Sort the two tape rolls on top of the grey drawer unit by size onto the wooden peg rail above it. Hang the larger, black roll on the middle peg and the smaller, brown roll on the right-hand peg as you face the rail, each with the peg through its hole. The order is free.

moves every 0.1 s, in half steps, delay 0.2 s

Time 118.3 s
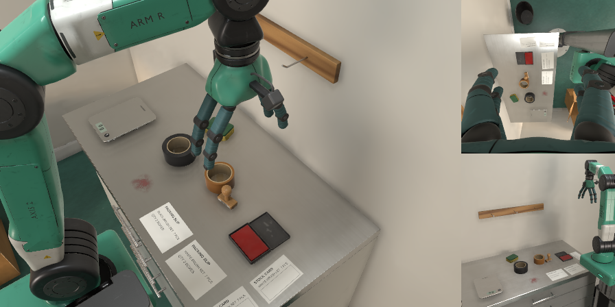C547 R496615365500600500419500441126t518426647i518574647m482574647r482426647e426571344

hold
R496508508
R490520522500498500500
R480538544500492500500
R470558566500484500500
R462572582500476500500
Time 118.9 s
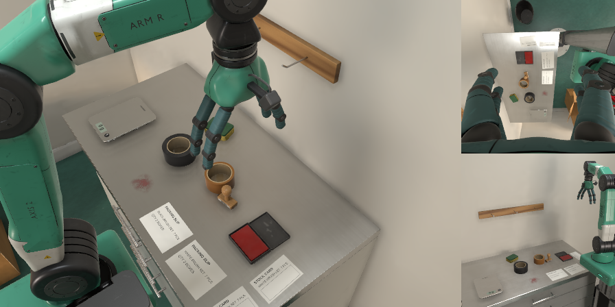C547 R495618368500600500420500440126t518426647i518574647m482574647r482426647e426571344

R460576586500470500500
R460576586502468500500
R462576586502466500500
R462576586502466500500
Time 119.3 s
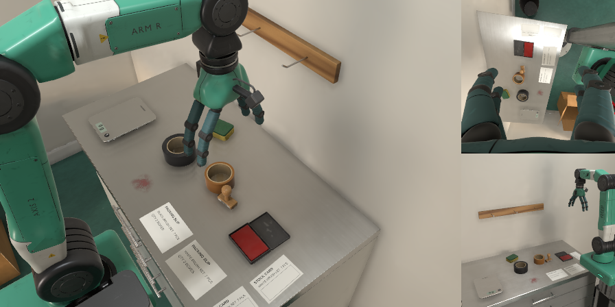C547 R488632384500600499431499427126t518426647i518574647m482574647r482426647e423571345

R460578586500466500500
R460578586500466500500
R462578586502468500500
R462580586502468502500
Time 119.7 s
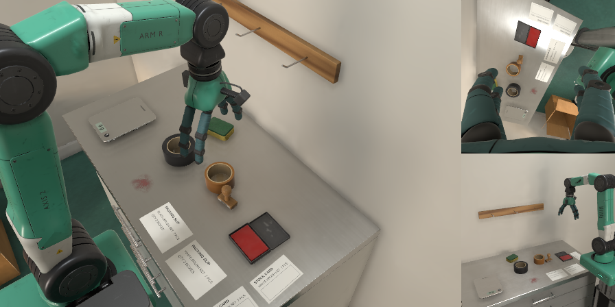C547 R480647401500600499450499413126t518426647i518574647m482574647r482426647e425572350

R462578584502466502500
R462578584502466500500
R462578584502466500500
R462580584502468500500
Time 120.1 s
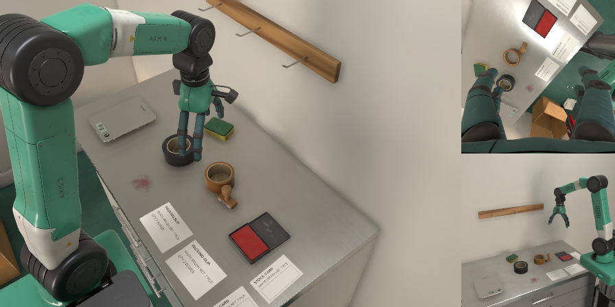C547 R472663418500600499472499404126t518426647i518574647m482574647r482426647e429574360

R462580584502468500500
R462580584502466500500
R462578584500466500500
R462580582500466500500
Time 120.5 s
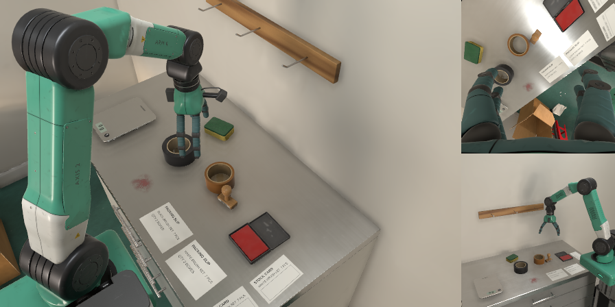C547 R465679435500600500494500400126t518426647i518574647m482574647r482426647e433579375

R462582582502466500500
R464582582502468500500
R464582582502468500500
R464584582500466500500
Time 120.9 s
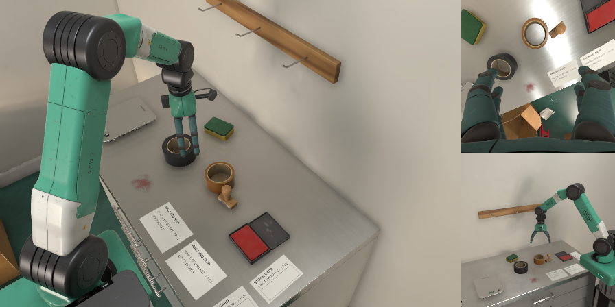C547 R457695452500600500518500402126t518426647i518574647m482574647r482426647e434588392

R462584582502466500500
R462584580502466502500
R464586580502466502500
R466584576502470500500
